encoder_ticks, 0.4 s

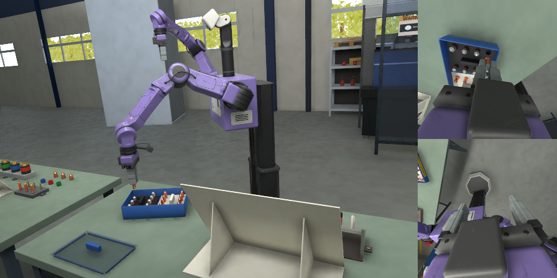R joints 170 41 55 88 34 -158 112, 354 -234 1441, 0 0 -100, 0 -100 0, 94. L joints 121 -12 -23 80 50 -58 -27, 577 306 964, -1 0 -100, -26 -96 0, 13. Torso joints 834. Base. Camera 481 1618 1478, -17 -95 -27, -98 20 -8
3978,2511,2678,3052,2437,245,3319,94,3421,1916,1786,2958,2617,1389,1745,13,834,0,0,2048

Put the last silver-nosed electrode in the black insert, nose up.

3979,2511,2678,3053,2438,244,3319,94,3415,1917,1787,2956,2617,1396,1742,0,834,0,0,2048
